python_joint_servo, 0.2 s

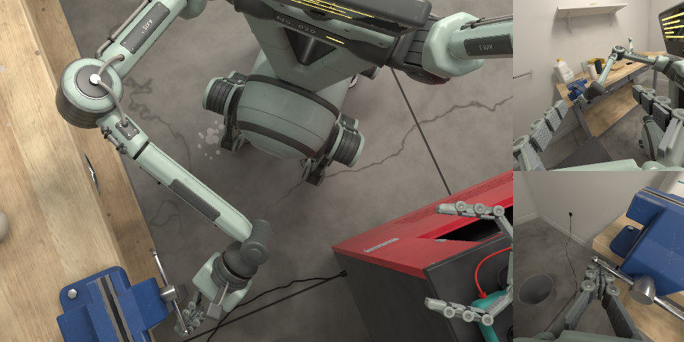R joints 115 10 -112 93 -123 83 105, 699 -11 901, 79 -26 -55, -31 -95 0, 0. L joints 169 10 135 102 67 115 -125, 428 278 1148, 22 -96 -14, -97 -23 -1, 116. Torso joints 226. Camera 484 44 1824, -11 -4 -99, -38 93 0
right.servo_j([2.004, 0.177, -1.946, 1.615, -2.139, 1.448, 1.830])
right.gripper.move(0.000)
left.servo_j([2.947, 0.167, 2.350, 1.783, 1.169, 2.011, -2.186])
left.gripper.move(0.116)
torso.move(0.226)

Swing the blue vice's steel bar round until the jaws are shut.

right.servo_j([2.086, 0.178, -1.925, 1.627, -2.124, 1.489, 1.810])
left.servo_j([2.948, 0.167, 2.350, 1.785, 1.168, 2.011, -2.188])
